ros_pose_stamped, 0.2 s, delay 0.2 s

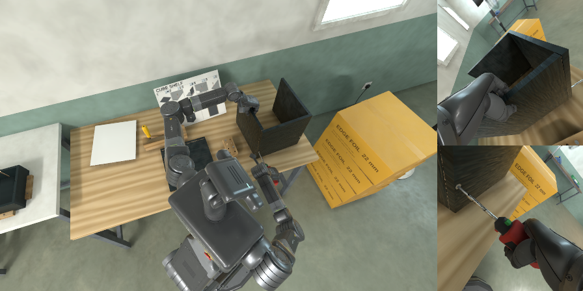R 422 48 798, -8 2 -100, 94 -33 -8, 0, tips 17 39 119, 19 53 123, 5 44 119, -12 46 119, -28 61 109. L 551 325 1025, 5 -2 -100, -88 48 -5, 8, tips 12 -31 124, 20 -55 125, 2 -54 125, -13 -53 121, -29 -52 109. Base. Camera -120 -148 2033, 34 38 -86, 73 -68 -2
right_pose: {position: {x: 0.4225, y: 0.0479, z: 0.7977}, orientation: {x: -0.816, y: -0.577, z: 0.027, w: 0.032}}
right_gripper: {position: 0.0000}
right_thumb: {thumb_x: 0.0174, thumb_y: 0.0393, thumb_z: 0.1189}
right_index: {index_x: 0.0193, index_y: 0.0534, index_z: 0.1227}
right_middle: {middle_x: 0.0050, middle_y: 0.0436, middle_z: 0.1194}
right_ring: {ring_x: -0.0117, ring_y: 0.0464, ring_z: 0.1194}
right_little: {little_x: -0.0283, little_y: 0.0611, little_z: 0.1092}
left_pose: {position: {x: 0.5509, y: 0.3248, z: 1.0248}, orientation: {x: -0.511, y: 0.859, z: -0.021, w: 0.017}}
left_gripper: {position: 0.0083}
left_thumb: {thumb_x: 0.0121, thumb_y: -0.0311, thumb_z: 0.1238}
left_index: {index_x: 0.0200, index_y: -0.0551, index_z: 0.1254}
left_middle: {middle_x: 0.0022, middle_y: -0.0538, middle_z: 0.1246}
left_ring: {ring_x: -0.0126, ring_y: -0.0526, ring_z: 0.1215}
left_little: {little_x: -0.0292, little_y: -0.0516, little_z: 0.1092}
base: {forward: 0.0000, left: 0.0000, turn_left: 0.000}

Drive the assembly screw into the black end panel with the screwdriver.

right_pose: {position: {x: 0.4245, y: 0.0480, z: 0.7991}, orientation: {x: -0.816, y: -0.578, z: 0.016, w: 0.002}}
right_thumb: {thumb_x: 0.0194, thumb_y: 0.0663, thumb_z: 0.1049}
right_index: {index_x: 0.0198, index_y: 0.0321, index_z: 0.1133}
right_middle: {middle_x: 0.0050, middle_y: 0.0431, middle_z: 0.1186}
right_ring: {ring_x: -0.0117, ring_y: 0.0450, ring_z: 0.1188}
right_little: {little_x: -0.0282, little_y: 0.0582, little_z: 0.1082}
left_pose: {position: {x: 0.5497, y: 0.3190, z: 1.0222}, orientation: {x: -0.510, y: 0.860, z: -0.011, w: 0.006}}
left_gripper: {position: 0.0000}
left_thumb: {thumb_x: 0.0203, thumb_y: -0.0781, thumb_z: 0.0968}
left_index: {index_x: 0.0187, index_y: -0.0285, index_z: 0.1108}
left_middle: {middle_x: 0.0049, middle_y: -0.0421, middle_z: 0.1186}
left_ring: {ring_x: -0.0114, ring_y: -0.0467, ring_z: 0.1188}
left_little: {little_x: -0.0286, little_y: -0.0506, little_z: 0.1089}
base: {forward: 0.0001, left: 0.0001, turn_left: 0.000}
